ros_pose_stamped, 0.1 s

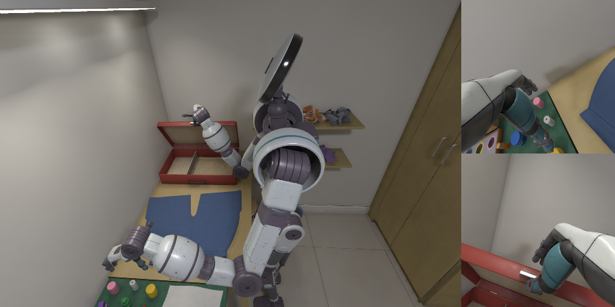R 517 -542 435, 34 -48 -81, -1 -86 51, 42, tips 22 7 153, 30 67 155, 6 70 155. L 654 349 156, 0 0 -100, -100 0 0, 119, tips 21 13 152, 30 -130 154, 6 -130 154. Base. Camera 121 803 1056, 10 -82 -56, -99 -9 -6
right_pose: {position: {x: 0.5174, y: -0.5422, z: 0.4345}, orientation: {x: 0.949, y: 0.043, z: 0.169, w: 0.261}}
right_gripper: {position: 0.0416}
right_thumb: {thumb_x: 0.0223, thumb_y: 0.0066, thumb_z: 0.1529}
right_index: {index_x: 0.0296, index_y: 0.0672, index_z: 0.1554}
right_middle: {middle_x: 0.0061, middle_y: 0.0702, middle_z: 0.1547}
left_pose: {position: {x: 0.6541, y: 0.3489, z: 0.1561}, orientation: {x: 0.707, y: -0.707, z: 0.000, w: 0.000}}
left_gripper: {position: 0.1190}
left_thumb: {thumb_x: 0.0213, thumb_y: 0.0135, thumb_z: 0.1519}
left_index: {index_x: 0.0300, index_y: -0.1296, index_z: 0.1536}
left_middle: {middle_x: 0.0058, middle_y: -0.1301, middle_z: 0.1545}
base: {forward: 0.0000, left: 0.0000, turn_left: 0.000}

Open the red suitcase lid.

right_pose: {position: {x: 0.5174, y: -0.5558, z: 0.4382}, orientation: {x: 0.953, y: 0.042, z: 0.169, w: 0.248}}
right_gripper: {position: 0.0356}
right_thumb: {thumb_x: 0.0215, thumb_y: 0.0116, thumb_z: 0.1529}
right_index: {index_x: 0.0295, index_y: 0.0646, index_z: 0.1547}
right_middle: {middle_x: 0.0061, middle_y: 0.0676, middle_z: 0.1542}
left_pose: {position: {x: 0.6541, y: 0.3484, z: 0.1562}, orientation: {x: 0.707, y: -0.707, z: 0.000, w: 0.000}}
